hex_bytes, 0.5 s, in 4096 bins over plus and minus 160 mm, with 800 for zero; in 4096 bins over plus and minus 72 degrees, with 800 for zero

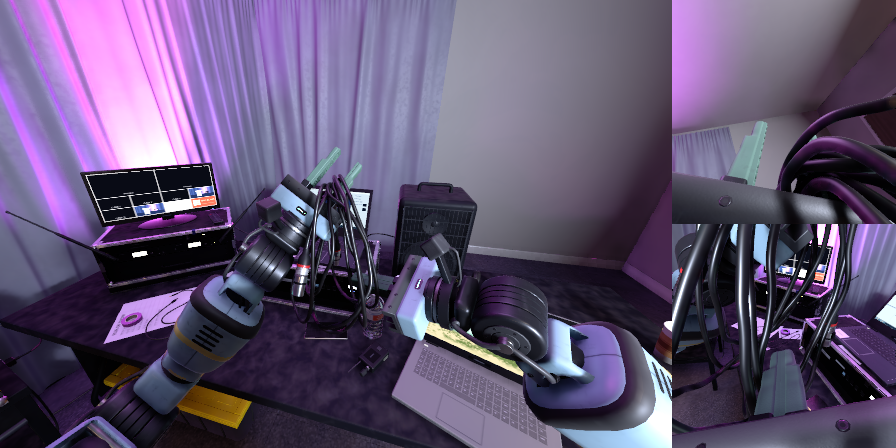R 42 250 342, -77 20 61, 53 -33 78, 0. L 14 62 405, 62 -70 35, 78 51 -36, 34. Head 14 23. Camera 701, 0 39 92, 100 0 0

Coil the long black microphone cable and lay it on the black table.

8077DD809800800800FFF8028068008098097FDF95800800
